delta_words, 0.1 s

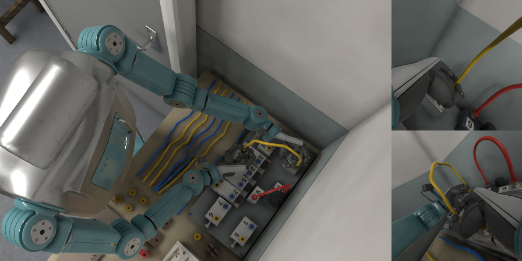R 154 1316 297, 43 23 87, 90 -1 -44, 0, tips 18 36 106, 19 53 108, 7 46 62. L 324 1316 217, 19 20 -96, -98 1 -19, 0, tips 18 -37 105, 19 -54 107, 7 -45 62. Base. Camera 1406, -1 97 26, 100 1 0

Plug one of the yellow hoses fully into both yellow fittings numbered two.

R left 2 down 16 near 1 tipnear 1 tipleft 1 open 1t503527480i506475479m500500500 L left 3 down 16 away 1 tipaway 1 tipleft 1 open 1t503473480i506525479m500500500 B500500500
